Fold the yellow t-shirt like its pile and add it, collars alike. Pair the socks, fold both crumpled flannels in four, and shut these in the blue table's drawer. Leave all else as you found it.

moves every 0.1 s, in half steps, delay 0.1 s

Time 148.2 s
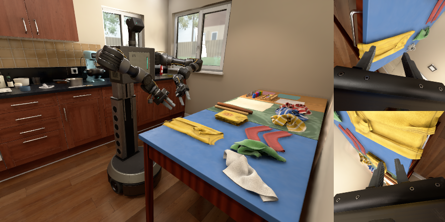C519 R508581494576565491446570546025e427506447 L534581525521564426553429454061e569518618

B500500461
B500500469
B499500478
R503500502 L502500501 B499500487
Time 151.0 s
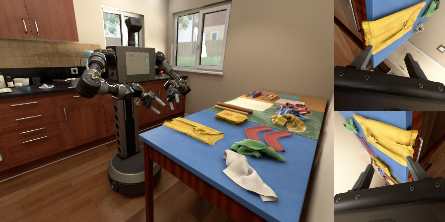C519 R493586497582553477459581542076e397547454 L516586519519552417539418458075e538581631

R491514511487502487500 L491512515488498488500e331596547
R491520515484502483500 L487518513483498485500e320580546
R487530518481504481500 L483528516481496481500e333558548
R491528518478502478500 L481528512479494480500
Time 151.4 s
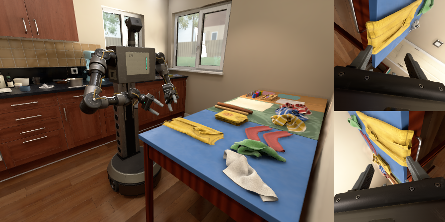C519 R491589501586543473467588534076e389573472 L513589522523542413532412466075e508596641

R496530519478502478500 L483530509479496480500
R501530514477502479500 L487530502479496480500
R504534512479502480500e490530536 L490534497479498480500
R508538507479500480500e494520525 L494536494479498480500
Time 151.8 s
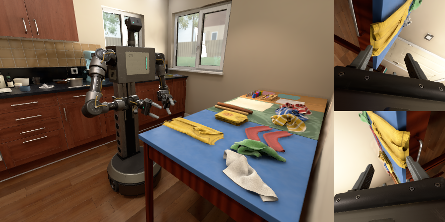C519 R490595504591527467479596521076e385582482 L510595523530527408520404479075e495598648

R508542502481500481500e499516521 L496544491481500481500
R513548498481500481500e503516523 L501548487481500481500
R516546493483500482500e510514522 L505548484483500482500
R519540493483500482500 L509538482483500482500
